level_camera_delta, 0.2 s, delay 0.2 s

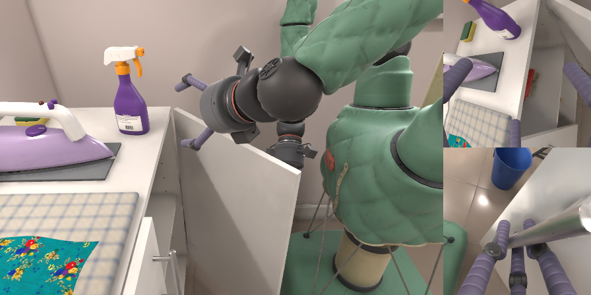R 164 560 576, -12 62 -78, -57 -69 -45, 19. L -53 271 504, -55 50 67, 83 23 50, 102. Camera 1223, 0 56 83, 100 1 0

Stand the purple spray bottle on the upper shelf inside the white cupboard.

R529499537500492499481 L500500500500500500500
